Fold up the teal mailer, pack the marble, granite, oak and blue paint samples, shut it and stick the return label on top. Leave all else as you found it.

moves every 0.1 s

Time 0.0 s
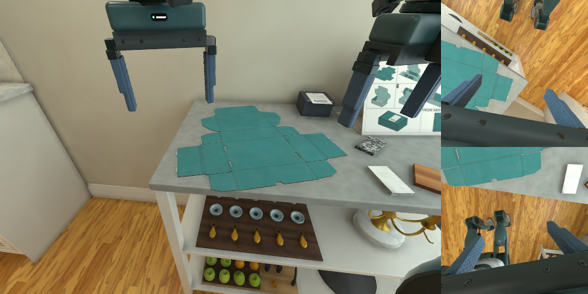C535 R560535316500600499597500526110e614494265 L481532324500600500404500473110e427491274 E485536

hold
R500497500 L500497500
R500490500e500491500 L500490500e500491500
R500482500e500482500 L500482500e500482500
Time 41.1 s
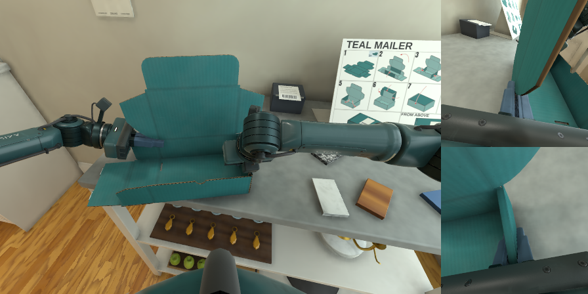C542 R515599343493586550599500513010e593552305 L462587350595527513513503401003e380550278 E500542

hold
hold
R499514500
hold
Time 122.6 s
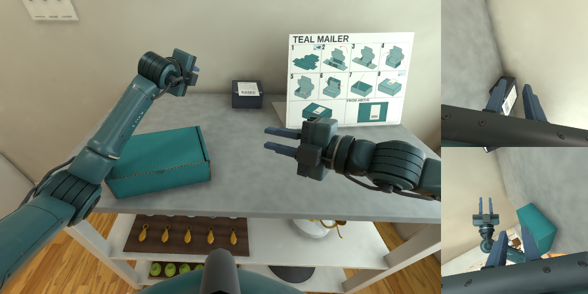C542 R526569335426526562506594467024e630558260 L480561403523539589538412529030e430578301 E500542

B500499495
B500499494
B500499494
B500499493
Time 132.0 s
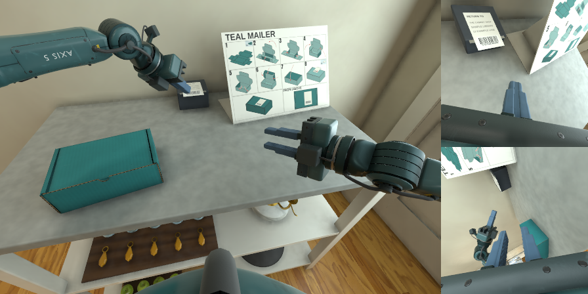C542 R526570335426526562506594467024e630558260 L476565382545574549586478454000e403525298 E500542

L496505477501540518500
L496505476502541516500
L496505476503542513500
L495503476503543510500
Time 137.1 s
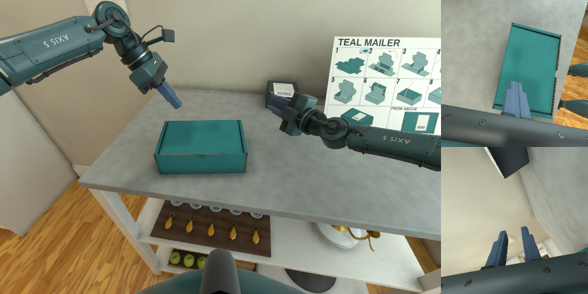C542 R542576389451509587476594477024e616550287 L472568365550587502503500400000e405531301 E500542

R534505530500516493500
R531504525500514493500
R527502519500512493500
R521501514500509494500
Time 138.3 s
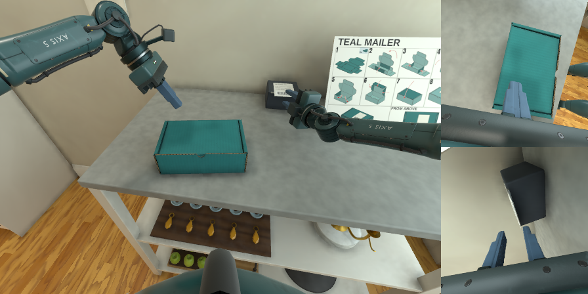C542 R558581406476510597493599488030e610546294 L472567365550587502503500400000e405531301 E500542

R504513523507501492500
R503506522505500495500
R503504521503500497500
R503501514
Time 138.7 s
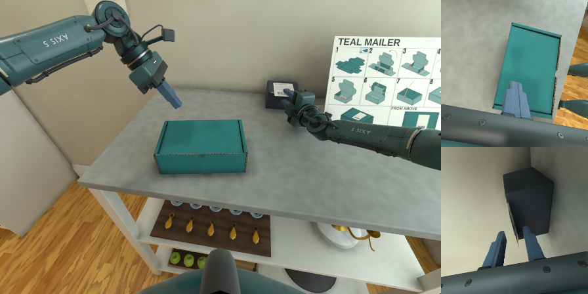C542 R559584415477505597500600494030e603552298 L472567365550587502503500400000e405531301 E500542

hold
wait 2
R500500500
hold
R500500500500500500470
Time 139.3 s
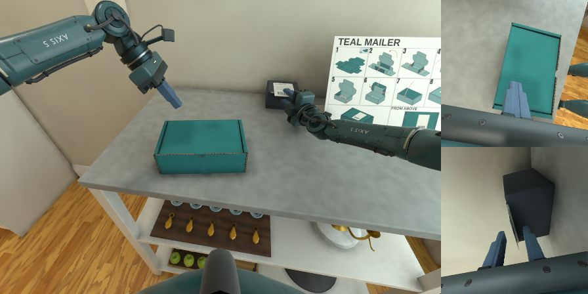C542 R559584415477505597500600494030e602553299 L472567365550587502503500400000e405531301 E500542

hold
hold
hold
hold
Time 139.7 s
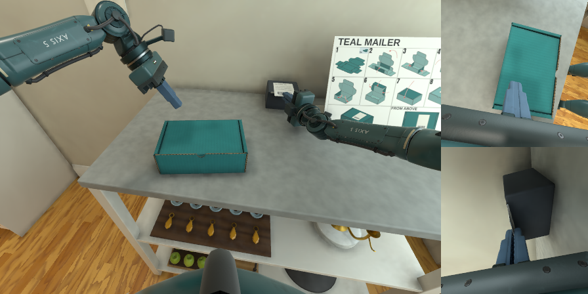C542 R559584415477505597499600495001e602553299 L472567365550587502503500400000e405531301 E500542

hold
hold
hold
R499501496 L500501500
R498501489 L499503499
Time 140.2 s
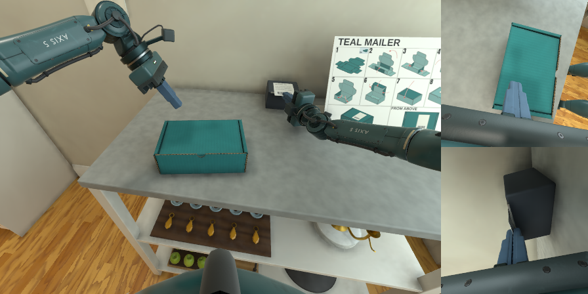C542 R559583415477505597499600495000e602553299 L472567365550587502503500400000e405531301 E500542

R497500482 L499503498
R498500481500500500500
R497498482
R497496481
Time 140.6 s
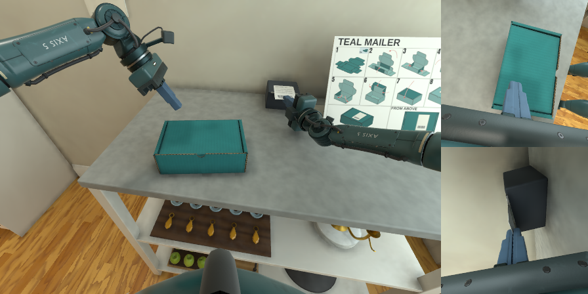C542 R558583407477505597499600495000e607551295 L472568364550587502503500400000e405531301 E500542

R496489476
R496483468
R492477464
R486478460500498500500
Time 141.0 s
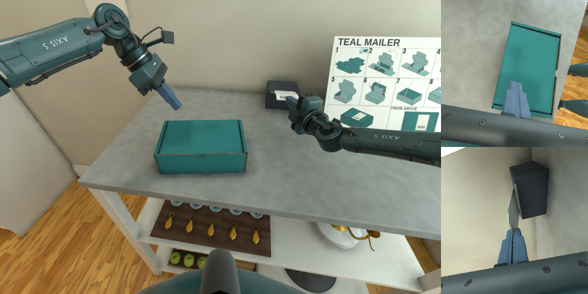C542 R556577395477505597499600495000e614546290 L472568364550587502503500400000e405531301 E500542

R477481458500497500500
R469485456500497500500
R462488457500496500500
R458491458500496500500
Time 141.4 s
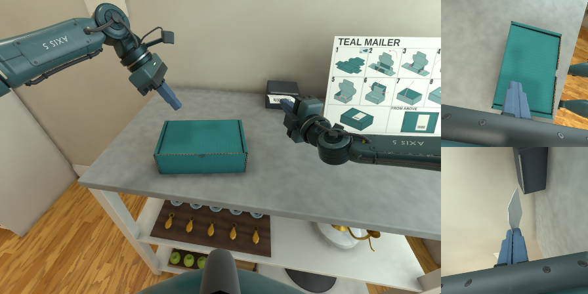C542 R544571377473506596500600494000e618542286 L472568364550587502503500400000e405531301 E500542

R456493460500496500500
R454495461500496501500
R452496463500496501500
R450498464500496500500e472497527
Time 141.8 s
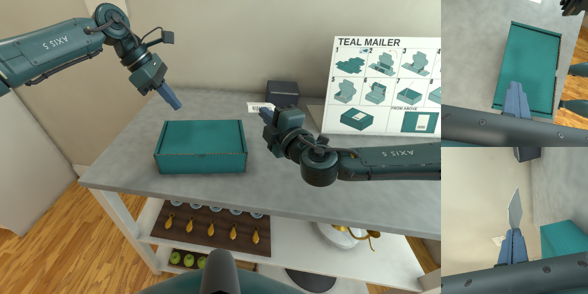C542 R526569360467506594500600494000e613542291 L472568364550587502503500400000e405531301 E500542

R449499467500496500500e464493532
R447500470500496500500e455490533 Le500499500
R446502474500496500500e448492532
R443505479499496500500e443498529
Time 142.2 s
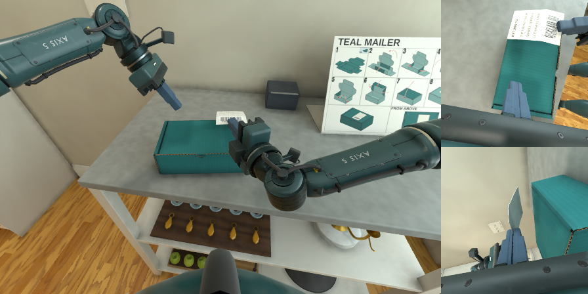C542 R504569347462506592500600493000e595539304 L472568364550587502503500400000e405531301 E500542

R456504487e454499520
R476503493500498501500e476498510
Re494498502
hold
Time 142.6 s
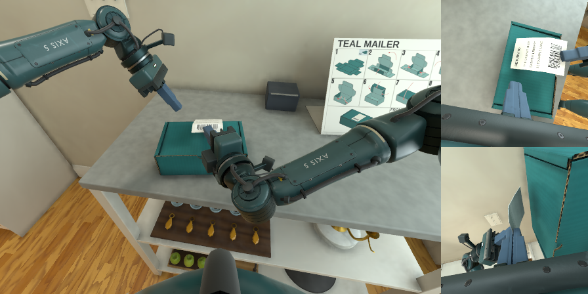C542 R493571344460506591500600493000e583540310 L472569364550587502503500400000e405531301 E500542

hold
hold
hold
R501511501496500499500 L515506500
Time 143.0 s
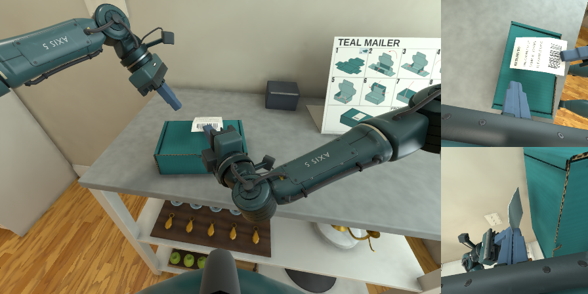C542 R493570344459506591500600493000e583539309 L472568364550587502503500400000e405531301 E500542

R502521502492500499500 L529513500
R502523501492500500500 L537516500
R501518501494500500500 L536516500
R500510500 L529517501
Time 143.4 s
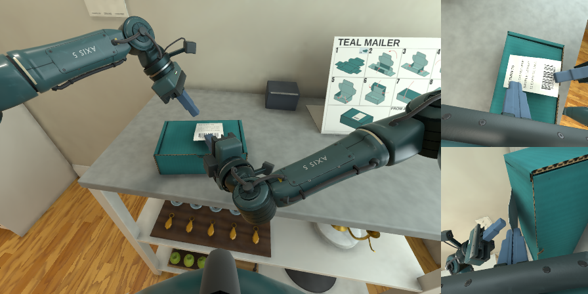C542 R493579344460515590501599484000e583542309 L485574364550587501503500400000e412533305 E500542

R500503500499500500500 L522519501
L514518500
L508516500
L503514500
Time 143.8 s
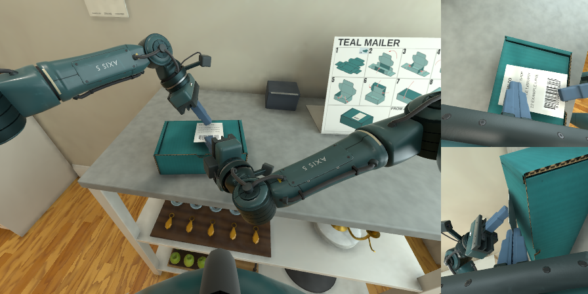C542 R493579344460516590501598483000e583542309 L492581365550587502503500400000e416537307 E500542

R499500500 L501512500
L500507500
hold
L499506500
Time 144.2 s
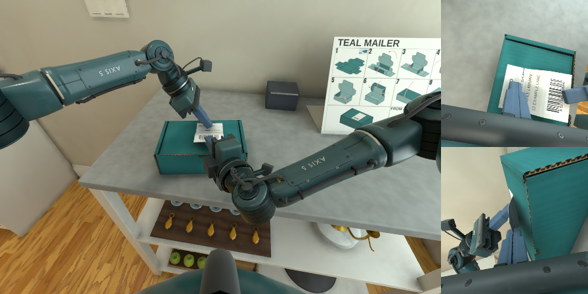C542 R493579345460516590501598483000e583542309 L492583365550586502503501400000e416538307 E500542

hold
R500500500500500500510
R500499500
R501497498500499500500
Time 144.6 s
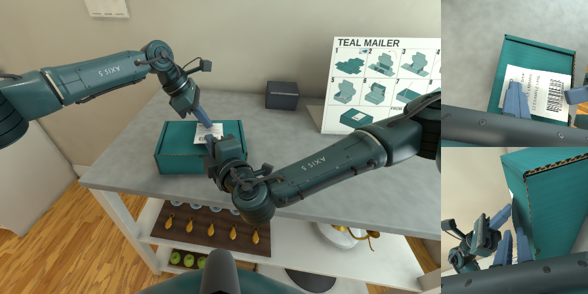C542 R493579344460516590501598483010e583542310 L492583365551586502503501400000e416538307 E500542

R505498492500494501500
R511499484500488502500
R521498481500485503500
R529495482500485503500 L499505500
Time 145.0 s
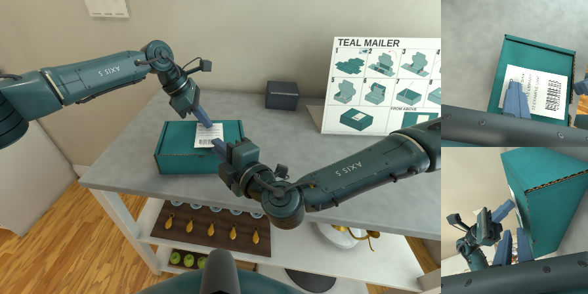C542 R499578338445514582500599483010e594540305 L492583365551586502503501400000e416538307 E500542

R541493486500485502500 L499498500
R550490489499486501500 L499491497
R556488493498490501500 L500489483
R557486496498494501500 L501494470
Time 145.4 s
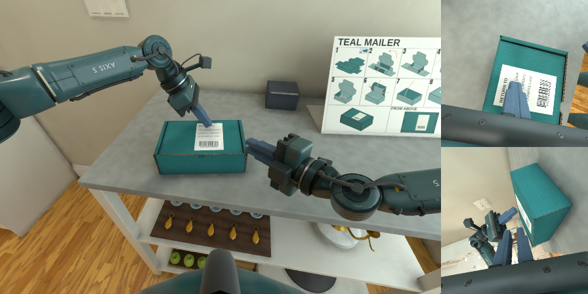C542 R519573333432514572500598481010e621536281 L492580360550587502503500400000e414536306 E500542

R557486498498496501500 L500507474
R554488499498496500500 L500517488
R536493499498497500500 L500515497
L500505500
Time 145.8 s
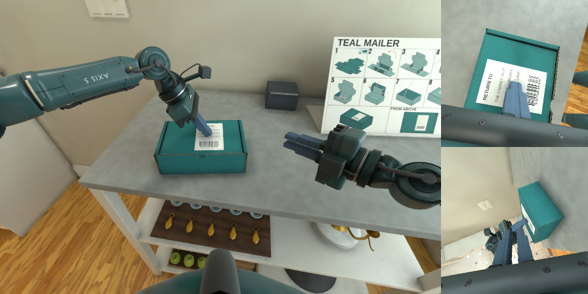C542 R537569333428515568501598479010e634540253 L492584356550586503503501400000e409537304 E500542

R500501501 L500497499
L500490496
L501489483
L500496471
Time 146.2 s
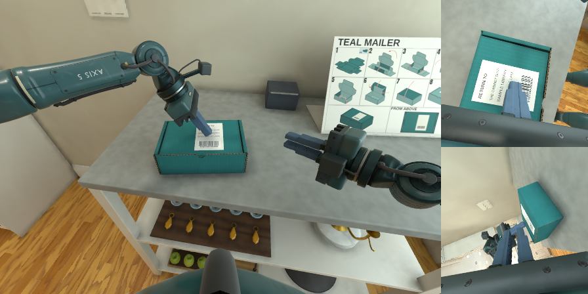C542 R537569333428515568501598479010e634540253 L492581351550587502503500400000e408536303 E500542

L500509475
L500516489e495501497
L500514497e498502499
L500505499
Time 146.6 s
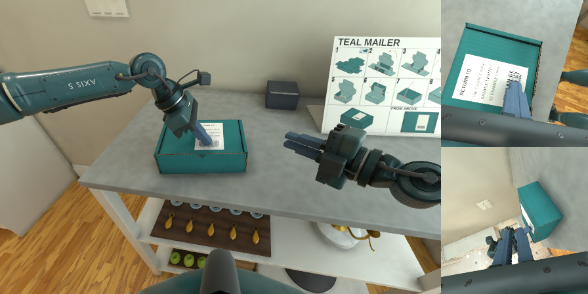C542 R537569333428515568501598479010e634540253 L492584346551586502503501400000e404536301 E500542

L500497499
L499486499
L495474500
L490471500
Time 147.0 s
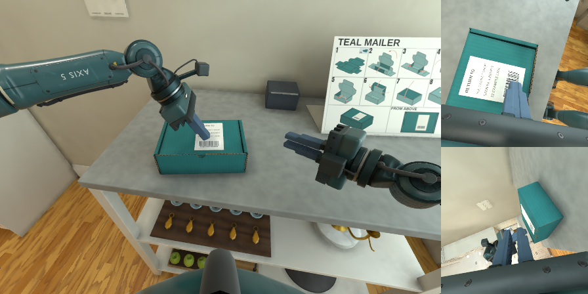C542 R537569333428515568501598479010e634540253 L491577346550586502503500400000e404534301 E500542

L492481500
hold
hold
hold
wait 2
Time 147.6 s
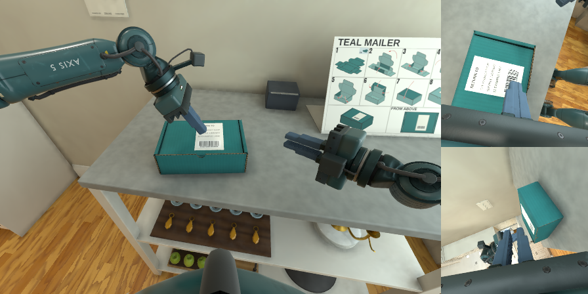C542 R537569333428515568501598479010e635540253 L490574346550586502503500400000e403532300 E500542

R500500500500500500540 L481486500500500500540
R500500500500500500540 L461472499500500500540
R500500500500500500540 L447471500500500500540
R500500500500500500536 L444483501500500500540
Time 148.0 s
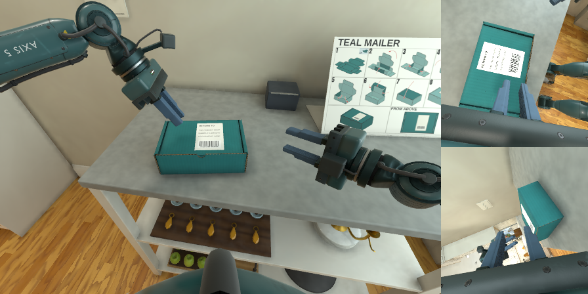C542 R537569333428515568500598479038e635540253 L474565346550587502503500400022e395530294 E500542

L442491504500500500540e474500476
L441494503500501500533
L441494503
L446495503
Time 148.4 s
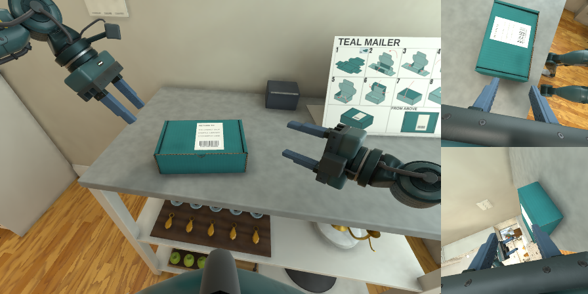C542 R537568333428515568501598479060e635540252 L449562347551586502502501400058e385531284 E500542

L465497502
hold
L499500500
hold
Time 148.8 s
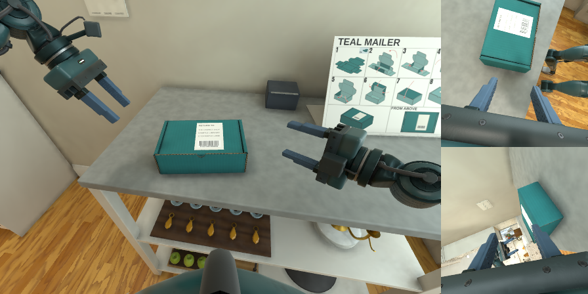C542 R537569333428515568500598479060e634540252 L443561347550586501502500400059e383531281 E500542

hold
hold
hold
hold
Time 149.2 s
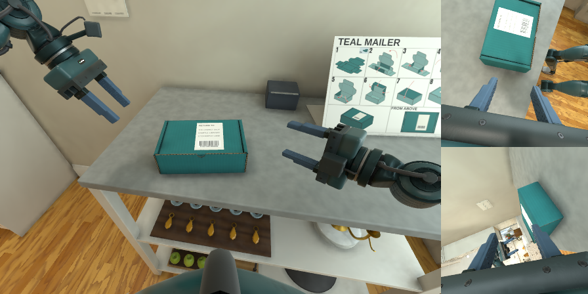C542 R537569333428515568500598479060e635540252 L443561347550586501502500400059e383531281 E500542

hold
hold
